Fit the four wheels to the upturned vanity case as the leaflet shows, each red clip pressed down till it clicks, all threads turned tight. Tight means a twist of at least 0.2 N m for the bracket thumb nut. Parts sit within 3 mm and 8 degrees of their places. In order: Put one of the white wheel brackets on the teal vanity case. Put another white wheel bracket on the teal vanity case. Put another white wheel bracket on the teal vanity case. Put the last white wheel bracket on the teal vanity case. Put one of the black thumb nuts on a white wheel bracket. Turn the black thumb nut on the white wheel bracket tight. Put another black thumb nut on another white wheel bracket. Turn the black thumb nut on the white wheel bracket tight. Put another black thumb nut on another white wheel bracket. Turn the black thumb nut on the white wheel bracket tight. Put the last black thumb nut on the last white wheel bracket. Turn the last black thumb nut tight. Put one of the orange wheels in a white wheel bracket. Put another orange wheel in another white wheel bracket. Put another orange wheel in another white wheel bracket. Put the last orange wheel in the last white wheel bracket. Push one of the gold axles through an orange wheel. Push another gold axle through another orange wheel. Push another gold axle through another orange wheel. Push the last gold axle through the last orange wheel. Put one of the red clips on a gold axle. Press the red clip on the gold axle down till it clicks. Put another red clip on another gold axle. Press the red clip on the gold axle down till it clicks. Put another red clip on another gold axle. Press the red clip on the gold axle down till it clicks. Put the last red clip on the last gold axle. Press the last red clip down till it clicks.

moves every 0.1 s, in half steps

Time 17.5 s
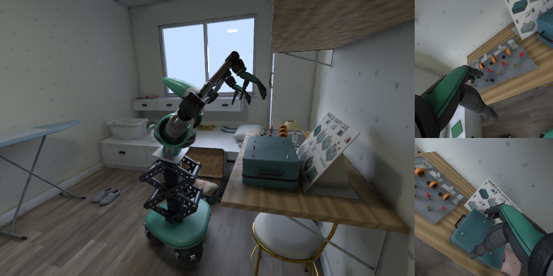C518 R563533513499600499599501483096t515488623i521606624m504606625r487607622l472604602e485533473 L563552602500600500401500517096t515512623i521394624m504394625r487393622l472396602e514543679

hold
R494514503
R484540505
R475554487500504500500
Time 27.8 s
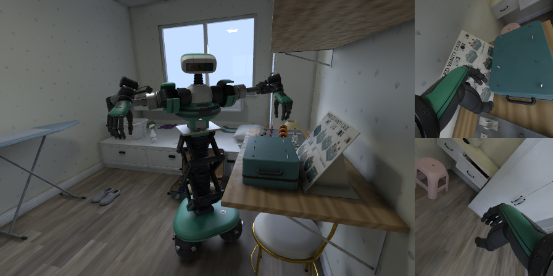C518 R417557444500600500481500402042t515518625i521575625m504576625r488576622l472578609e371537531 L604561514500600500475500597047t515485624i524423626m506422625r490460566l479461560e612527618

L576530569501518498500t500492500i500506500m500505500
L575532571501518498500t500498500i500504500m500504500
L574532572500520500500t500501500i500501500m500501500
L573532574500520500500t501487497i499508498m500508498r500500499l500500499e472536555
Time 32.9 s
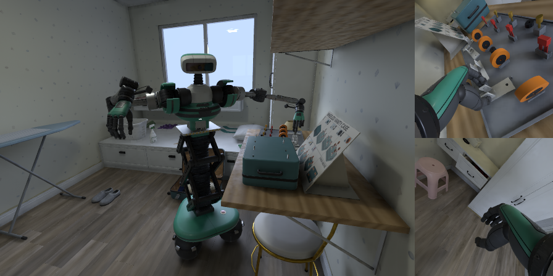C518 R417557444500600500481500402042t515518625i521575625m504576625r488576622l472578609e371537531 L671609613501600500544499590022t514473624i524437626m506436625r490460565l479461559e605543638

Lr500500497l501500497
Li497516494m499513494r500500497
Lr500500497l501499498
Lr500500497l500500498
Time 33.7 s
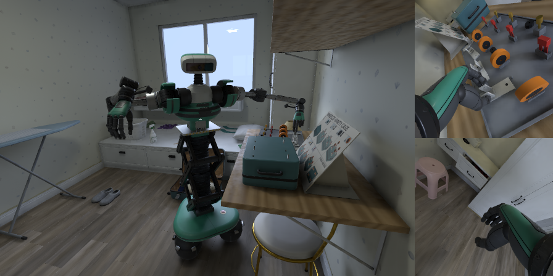C518 R417557444500600500481500402042t515518625i521575625m504576625r488576622l472578609e371537531 L671609613501600500544499590020t515472624i524437626m506437625r490460558l479461553e605543638

L496460503r500499498l500499499
L492446507
L483428511
L472414514r499499499l500499499
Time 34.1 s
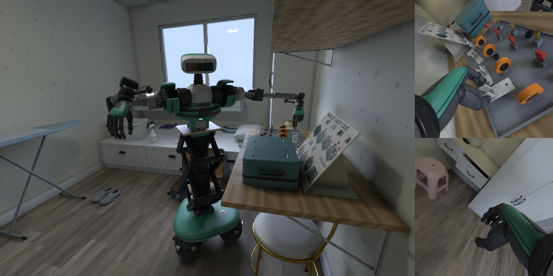C518 R417557444500600500481500402042t515518625i521575625m504576625r488576622l472578609e371537531 L669597613500600500544500590020t515472624i523437626m506437625r490459556l478460552e601543644

L466406516502500501500e470508538
L461406517503500499500e471506537
L458408518e474490536
L456408517e473472538
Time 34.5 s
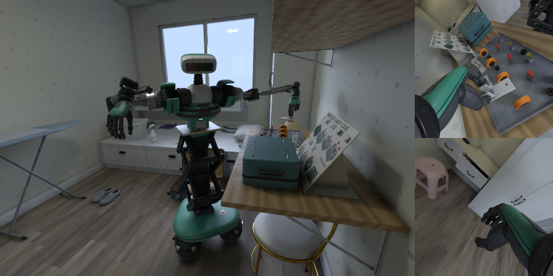C518 R417557444500600500481500402042t515518625i521575625m504576625r488576622l472578609e371537531 L662579616501600501544499590020t515472624i523437626m506437625r490458556l478459551e595543652

Re500502500 L457412515e473460533
L458420514e472454530
L467438510e480462521
L477458508e486472513
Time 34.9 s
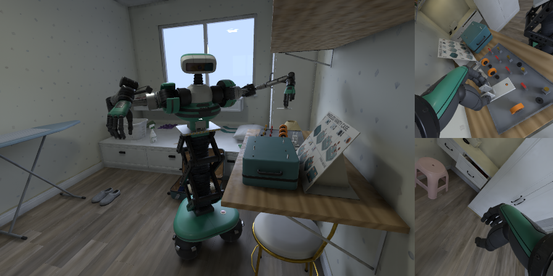C518 R417557444500600500481500402042t515518625i521575625m504576625r488576622l472578609e371538531 L652560620501600500544499590020t515472624i523437626m506437625r490458556l478459551e589534659

L489478503e492484507
L497494501500500500500e495490504
Le499496502
hold
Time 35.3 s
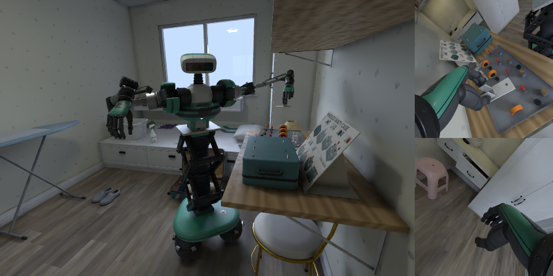C518 R417557444500600500481500402042t515518625i521575625m504576625r488576622l472578609e371537531 L651558620501600500544500590020t515472624i523437626m506437625r490458556l478459551e588532660

hold
B501493506
B503481516
B506468527
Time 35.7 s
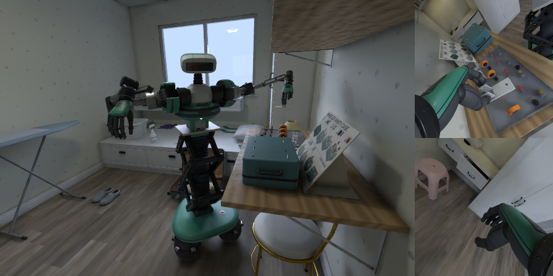C518 R418556442500600500482500402042t515518625i521575625m504576625r488576622l472578609e370537527 L650559622500600500543500590020t515472624i523437626m506437625r490458556l478459551e583532660

B509457535
B510449542
B511446545
L499498497 B511446546
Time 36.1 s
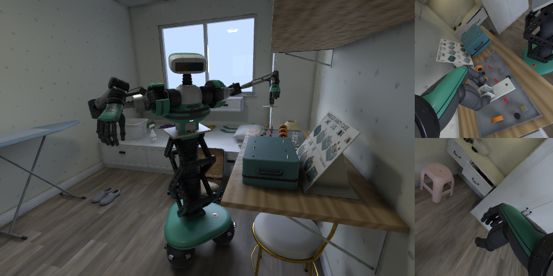C518 R418557423500600500493500400042t515518625i521575625m504576625r488576622l472578609e361537501 L628558628500600500533500594020t515472624i523437626m506437625r490458556l478459551e557532659

B511449543
B509456538
B507465530
B504477520
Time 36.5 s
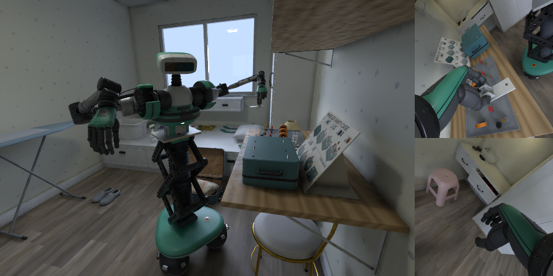C518 R422557401500600500507500400042t515518625i521575625m504576625r488576622l472578609e356537475 L603557632501600501520499598020t515472624i523437626m506437625r490458556l478459551e532532655

B502490509
hold
hold
hold
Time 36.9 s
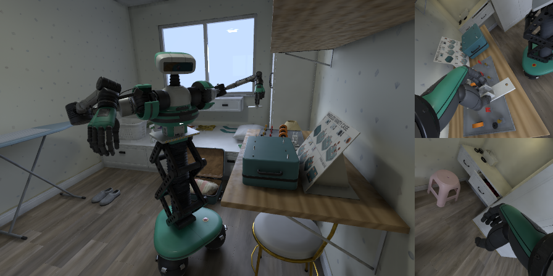C518 R424556400500600500508500400042t515518625i521575625m504576625r488576622l472578609e356537471 L601558633500600500518500598020t515472624i523437626m506437625r490458556l478459551e529532654

hold
hold
hold
hold
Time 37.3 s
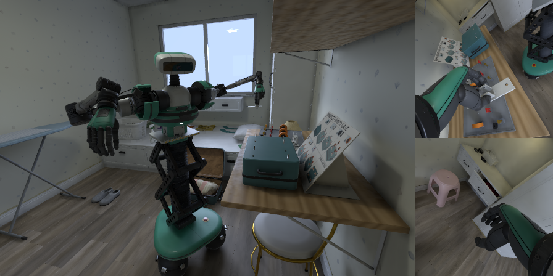C518 R423557399500600500508500400042t515518625i521575625m504576625r488576622l472578609e356537471 L600557632500600500519500598020t515472624i523437626m506437625r490458556l478459551e529532654

hold
hold
L516498479e510484494
L530498453500498500500e523480487
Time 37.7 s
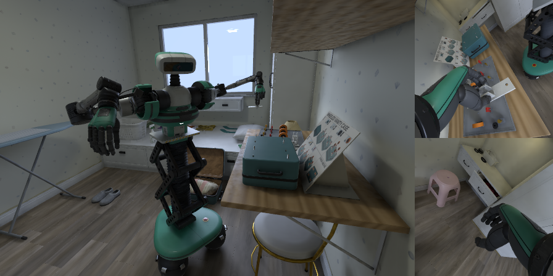C518 R423557400500600500508500400042t515518625i521575625m504576625r488576622l472578609e356537471 L601558633500600500518500598020t515472624i523437626m506437625r490458556l478459551e530530653

L535502428500492500500
L533504411500488500500
L525504400500482500500
L519504394499476497500
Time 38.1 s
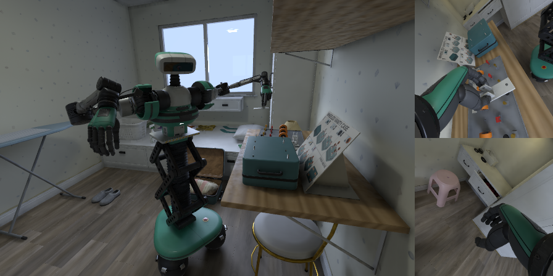C518 R423557399500600500508500400042t515518625i521575625m504576625r488576622l472578609e356537471 L609558613500600501510499600020t515472624i523437626m506437625r490458556l478459551e535529651

L513504393499474497500
L510504394498474499500
L508506393498474499500
L508506393498474499500
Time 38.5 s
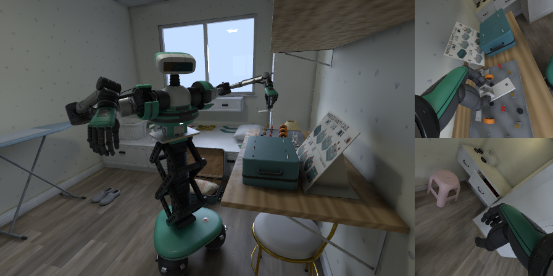C518 R423557399500600500508500400042t515518625i521575625m504576625r488576622l472578609e356537471 L611560590500600501491499600020t515472624i523437626m506437625r490458556l478459551e538529649

L506504394498472499500t503471489m500512495r500499500
L506504394498472499500
L503504394498474499500
L501504394499474497500
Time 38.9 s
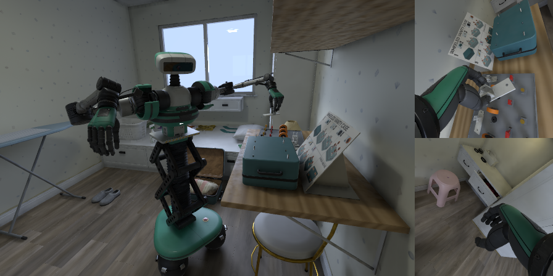C518 R423557399500600500508500400042t515518625i521575625m504576625r488576622l472578609e356537471 L612561567500600500471500596020t514472624i524437626m506436625r490457556l478459551e545528644

L501506394499472497500
L501504394498472499500
L499504393498472499500
L499504393498474499500
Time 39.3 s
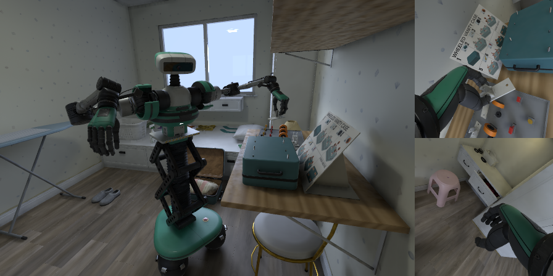C518 R423557399500600500508500400042t515518625i521575625m504576625r488576622l472578609e356537471 L612562543500600500453500588020t514472624i524437626m507436625r490457556l478459551e555530634

L497504393498474499500
L496506395500472500500
L497504393501472498500e544514415
L495504392499474497500
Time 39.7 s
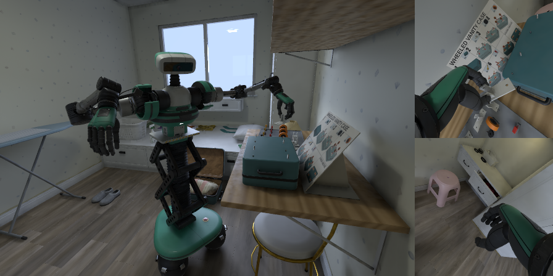C518 R423557399500600500508500400042t515518625i521575625m504576625r488576622l472578609e356537471 L612563520499600500436499577020t514472624i524437626m507436625r490457556l478459551e566534617

L494504394498474499500
L493506396500472500500
L491504395498472499500
L489506394498474499500
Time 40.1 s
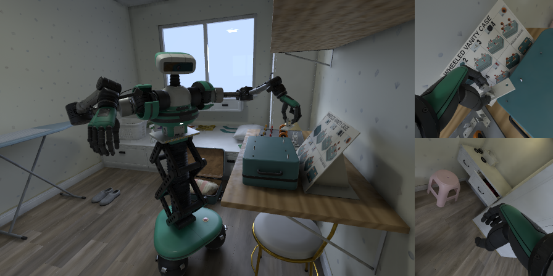C518 R423557399500600500508500400042t515518625i521575625m504576625r488576622l472578609e356537471 L610564497500600500422500563020t514472624i524437626m507436625r490457556l478459551e572536594

L487508395500474500500
L485506394500474500500
L485506394500474500500
L482508395501474498500e466484379
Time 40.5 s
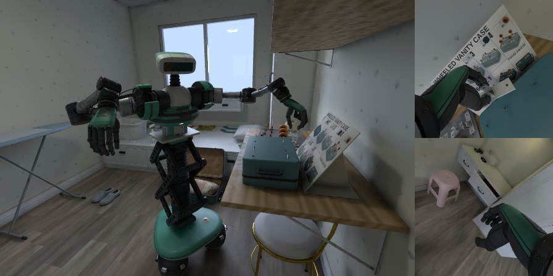C518 R423557399500600500508500400042t515518625i521575625m504576625r488576622l472578609e356537471 L607566476500600499413500549020t514472624i524437626m507436625r490457556l478459551e570536569

L479508397501474498500
L474506397500476500500
L467508402500480500500
L461508413501486498500
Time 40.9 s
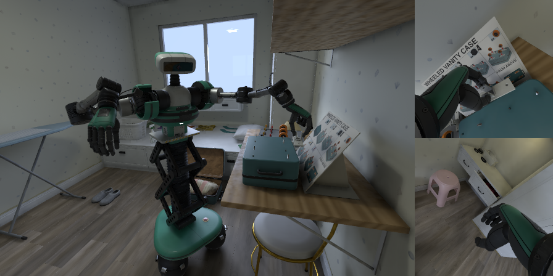C518 R423557399500600500508500400042t515518625i521575625m504576625r488576622l472578609e356537471 L601567451500600500405500531020t514472624i524437626m507436625r490457556l478459551e556532542

L458504443
L460500474498498499500
L479498493498498499500t505471489i498516495m499513495
L495500502
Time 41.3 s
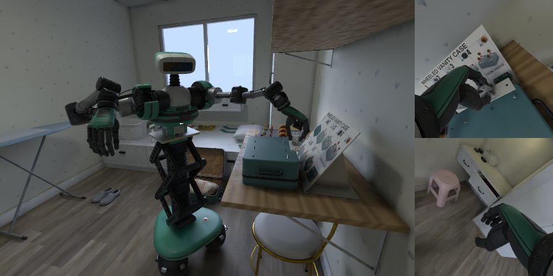C518 R423557399500600500508500400042t515518625i521575625m504576625r488576622l472578609e356537471 L593567443501600500404501527020t514472624i524437626m506436625r490457556l478459551e548531533

hold
L500500500
hold
hold
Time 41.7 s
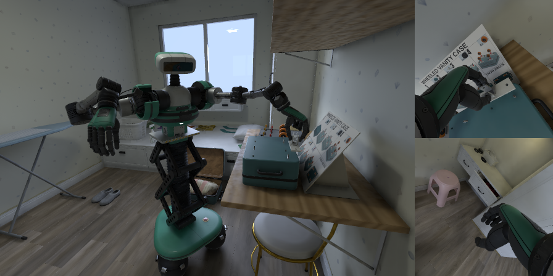C518 R423557399500600500508500400042t515518625i521575625m504576625r488576622l472578609e356537472 L593568443501600500404501527020t515472624i524437626m506436625r490457556l478459551e548531533

hold
hold
L496500503
L491502504498500499500
L490502506
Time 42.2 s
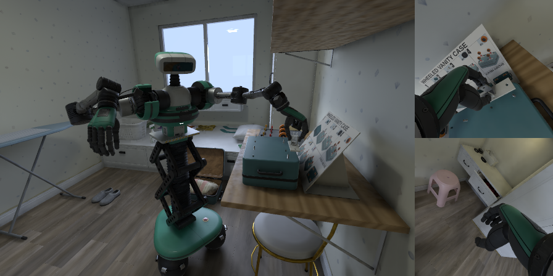C518 R423557399500600500508500400042t515518625i521575625m504576625r488576622l472578609e356537471 L592568443501600499404501527020t515472624i524437626m506436625r490457556l478459551e550532534

L490502506499500497500
L490502506
L490504506498500499500
L490502506496498498500
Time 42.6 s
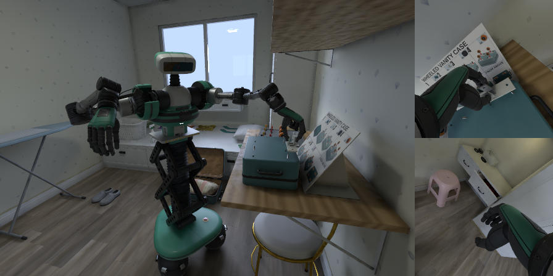C518 R423557399500600500508500400042t515518625i521575625m504576625r488576622l472578609e356537472 L590569444502600498404503527020t515472624i524437626m506436625r490457556l478459551e552533537

L490502506
L490502506498500499500
L491504504
L492506502
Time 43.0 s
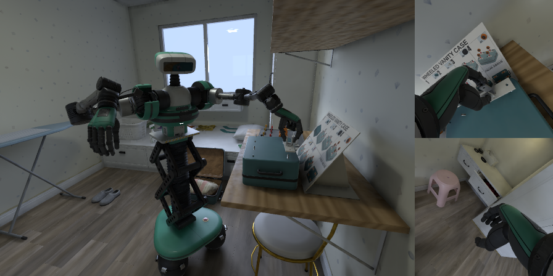C518 R423557399500600500508500400042t515518625i521575625m504576625r488576622l472578609e356537471 L588570445503600496404504527020t515472624i524437626m506436625r490457556l478459551e554535539

L494508503e504498505
L496508503
L496508503
L495510502
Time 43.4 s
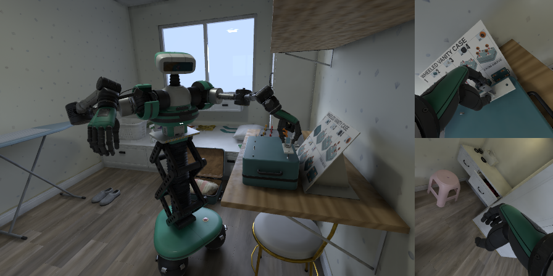C518 R423557399500600500508500400042t515518625i521575625m504576625r488576622l472578609e356537472 L587572446503600497404504527020t515472624i524437626m506436625r490457556l478459551e555535540

L497510501501500498500
L500510500
L500510500
L500510500
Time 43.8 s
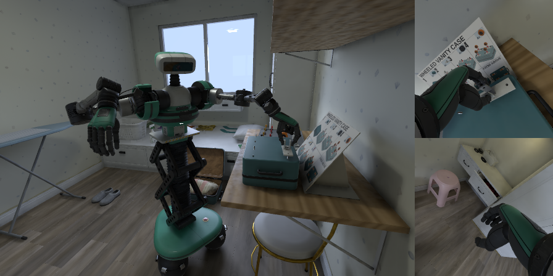C518 R423557399500600500508500400042t515518625i521575625m504576625r488576622l472578609e356537472 L587574446504600497404505527020t515472624i524437626m506436625r490457556l478459551e555536540

L500510500
L500512500
L500512500
L501510503
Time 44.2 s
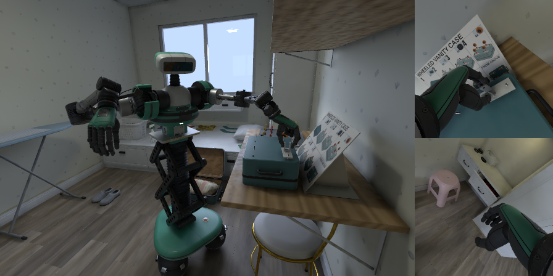C518 R423557399500600500508500400042t515518625i521575625m504576625r488576622l472578609e356537472 L587577446504600497404505527020t515472624i524437626m506436625r490457556l478459551e555537540

L501510503
L500510500
L500506500
L500502500
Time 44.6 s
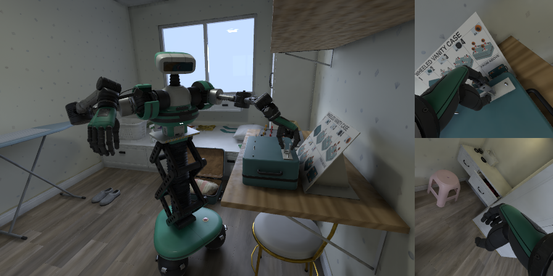C518 R423557399500600500508500400042t515518625i521575625m504576625r488576622l472578609e356537472 L587578446504600497404505527020t515472624i524437626m506436625r490457556l478459551e555538540

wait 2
Lt502481494i498511496m500508496
Lt500495499i500503499m500502499
Lt500501500i500499500m500499500
Lt500501500i500499500m500499500
Lt500501500i500498500m500498500
Lt500502500i500498500m500498500
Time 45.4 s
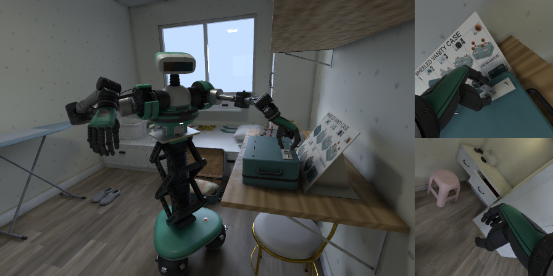C518 R423557399500600500508500400042t515518625i521575625m504576625r488576622l472578609e356537472 L587579446504600497404505527024t515474624i524435626m507435625r490457556l478459551e555538540

L500500500t500506500i499492500m500494500r500501502l500501501
Lt500506500m500494500r500503503l501503503
Lt500503500r500502506l501502505
Li500499499r500501504
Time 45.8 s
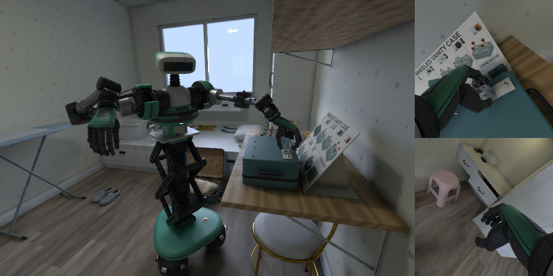C518 R423557399500600500508500400042t515518625i521575625m504576625r488576622l472578609e356537472 L587579446504600497404505527036t515479624i524428626m507428625r490459558l478461553e555539540

L500490500t500499500i500501499
L500462500r500500502l500500502
L511444501498498499500t500499500r500500502
L545458502500492500500r500500502
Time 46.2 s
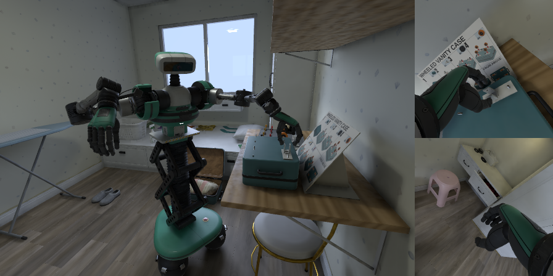C518 R423557399500600500508500400042t515518625i521575625m504576625r488576622l472578609e356537472 L588572446504600496404505526036t515479624i524428625m507428625r490460563l478461557e555536540

L574482506501482503500r500500502l501500502
L579498527499472502500r500500502
L572506548500466500500r500500502
L565508560500464500500
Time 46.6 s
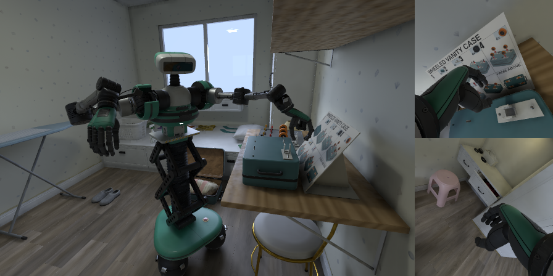C518 R423557399500600500508500400042t515518625i521575625m504576625r488576622l472578609e356537472 L603570451504600497400504508036t515479624i524428625m507428625r490460565l479461559e552533537

L557508563500464500500
L551510564502462501500e511496517
L546512566502462501500
L547512569502462501500
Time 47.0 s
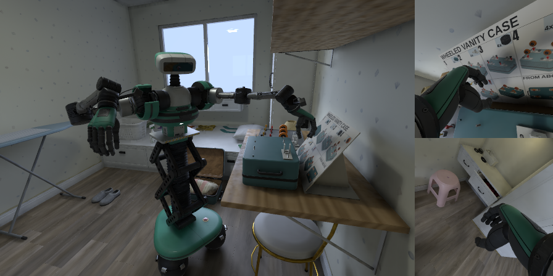C518 R423557399500600500508500400042t515518625i521575625m504576625r488576622l472578609e356537471 L614572463504600498401503483036t515479624i524428625m507428625r490460566l479461559e555533541

L544514570501464503500
L540516572499464502500
L538516573500464500500
L538516573502462501500
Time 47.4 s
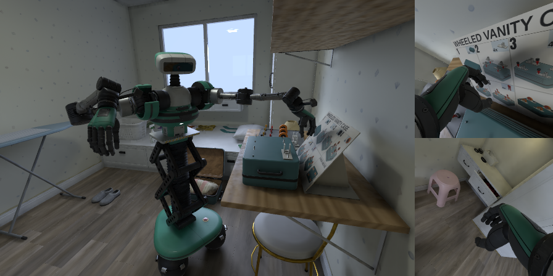C518 R423557399500600500508500400042t515518625i521575625m504576625r488576622l472578609e356537471 L623575479503600498410502457036t515478624i524428625m507428625r490460566l479461559e559535546

L535518574501462503500
L532520575501464503500
L530520575502464501500
L528522574502464501500
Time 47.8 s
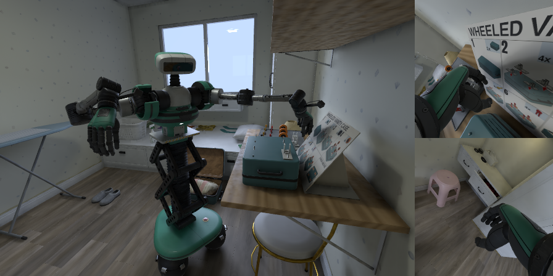C518 R423557399500600500508500400042t515518625i521575625m504576625r488576622l472578609e356537471 L631580497502600499428501431036t515478624i524428625m507428625r490460566l479461559e562537550

L525524575502464501500
L522526576501462503500
L520528577501462503500
L513532576502464501500
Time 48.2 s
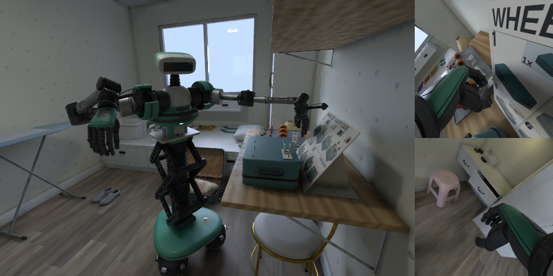C518 R423557399500600500508500400042t515518625i521575625m504576625r488576622l472578609e356537471 L637586513500600500450500413036t515478624i524428625m507428625r490460566l479461559e564539553

L508534577502464501500e516512538
L499538577500466500500e522516555
L491542570500472500500
L485538553500484500500
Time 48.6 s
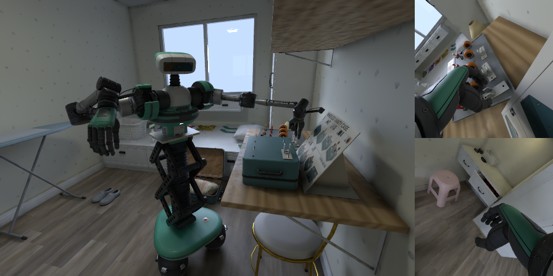C518 R423557399500600500508500400042t515518625i521575625m504576625r488576622l472578609e356537471 L637595530501600500473500404036t515478624i524428625m507428625r490460566l479461559e568543565

L482528533
L489512517499498502500
L495502504
hold
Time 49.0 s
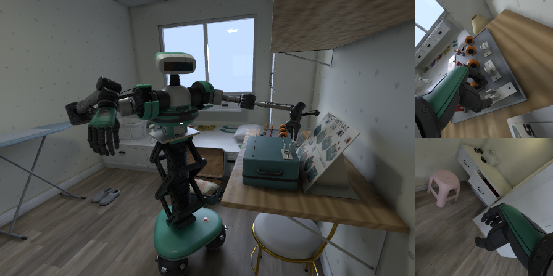C518 R423557399500600500508500400042t515518625i521575625m504576625r488576622l472578609e356537471 L634599534500600499476500403036t515478624i524428625m507428625r490460566l479461559e569546572

hold
hold
L500500500e503488499
L498500499e504478500
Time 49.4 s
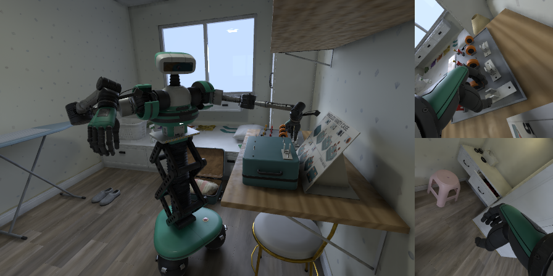C518 R423557399500600500508500400042t515518625i521575625m504576625r488576622l472578609e356537471 L634599534500600499476499403036t515478624i524428625m507428625r490460566l479461559e569545572

Le504474500
L498500499e504474497
Le503474499
L500500500e502474496
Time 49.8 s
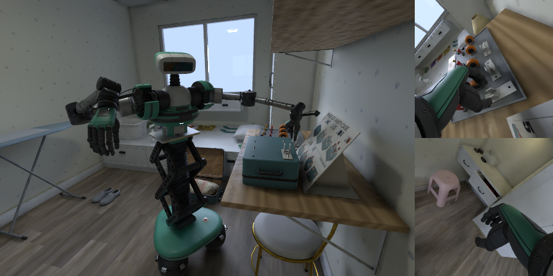C518 R423557399500600500508500400042t515518625i521575625m504576625r488576622l472578609e356537471 L634599534500600500476500403036t515478624i524428625m507428625r490460566l479461559e570539572

L500500500502500501500e498474492
L498500499e497472489
Le498476492
L498500499e499478490
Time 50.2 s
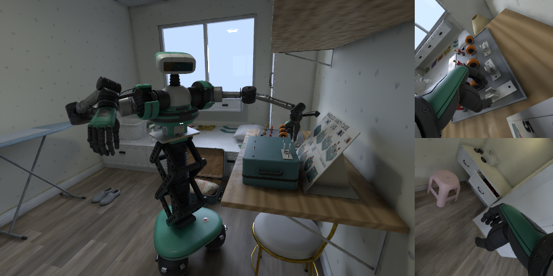C518 R423557399500600500508500400042t515518625i521575625m504576625r488576622l472578609e356537471 L634599534500600500476500403036t515478624i524428625m507428625r490460566l479461559e570534570

Le498486495
hold
hold
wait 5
L500506504499502502500
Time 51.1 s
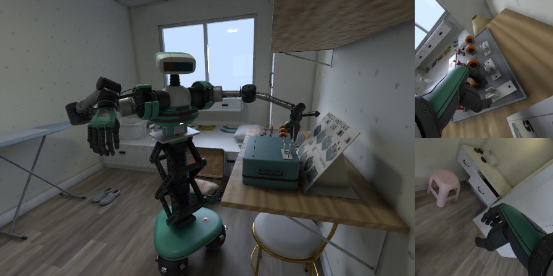C518 R423557399500600500508500400042t515518625i521575625m504576625r488576622l472578609e356537471 L634599534500600500476500403036t515478624i524428625m507428625r490460566l479461559e570532569

L501514507497504501500
L500528504
L499538502500502500500
L500536500
